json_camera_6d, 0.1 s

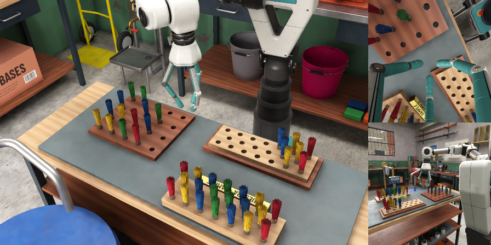R 14 -53 1118, 7 78 63, 100 -3 -8, 29, tips 0 -21 199, 18 11 199, -18 10 199. Base. Camera 1659, -6 -77 -63
{"arm": {"position": [0.014, -0.053, 1.118], "rotation": [0.045, -0.630, 0.775, 0.996, -0.026, -0.080], "gripper": 0.029, "thumb": [0.000, -0.021, 0.199], "index": [0.018, 0.011, 0.199], "middle": [-0.018, 0.010, 0.199]}, "base": [0.000, 0.000, 0.000]}

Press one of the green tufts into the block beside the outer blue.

{"arm": {"position": [-0.047, -0.075, 1.151], "rotation": [0.046, -0.635, 0.771, 0.997, -0.021, -0.077], "gripper": 0.029, "thumb": [0.000, -0.021, 0.199], "index": [0.018, 0.011, 0.199], "middle": [-0.019, 0.010, 0.199]}, "base": [0.000, 0.000, 0.000]}
